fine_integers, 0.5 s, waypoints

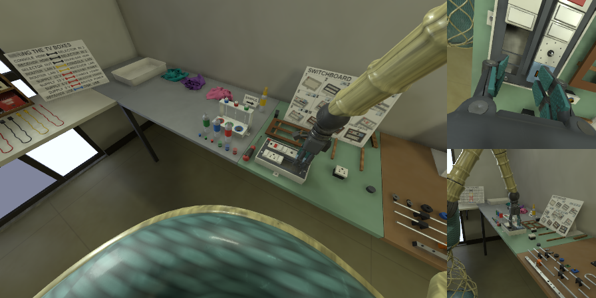R 583 -182 77, 0 0 -100, 97 -24 0, 56. Base. Camera 123 24 602, 60 20 -77, 31 -95 0
58345,-18224,7741,-24666,-19396,-22,5556,0,0,0

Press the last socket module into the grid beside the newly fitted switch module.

60949,-36618,7529,-24790,-19305,-1,5558,-2,4,2
